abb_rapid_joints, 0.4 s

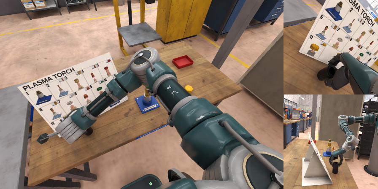R joints 82 5 -115 102 39 -79 113, 464 131 67, 0 0 -100, 100 1 0, 37, tips 14 20 124, 24 71 125, 6 72 125, -10 43 56, -22 42 51. Torso joints 764. Base. Head -24 53. Camera 122 -31 657, 55 -24 -80, -40 -92 0
MoveAbsJ [82.4,4.7,-114.6,101.8,39.1,-78.5,112.6], vmax, fine, tool0;
g_MoveTo 36.7;
Set_thumb [14.3,19.6,124.2];
Set_index [23.6,71.1,125.4];
Set_middle [5.7,71.6,124.5];
Set_ring [-9.9,42.8,56.1];
Set_little [-21.8,41.8,50.7];
Set_torso [763.6];
Set_base [0.0,0.0,0.0];
Set_head [-23.7,52.6];

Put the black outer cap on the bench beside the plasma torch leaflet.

MoveAbsJ [82.3,4.7,-114.6,101.7,39.1,-78.5,112.6], vmax, fine, tool0;
g_MoveTo 41.4;
Set_thumb [14.0,16.9,124.3];
Set_index [23.7,74.1,125.5];
Set_middle [5.7,74.6,125.0];
Set_ring [-10.2,42.3,55.8];
Set_little [-21.3,41.4,51.5];
Set_base [0.1,0.1,0.0];
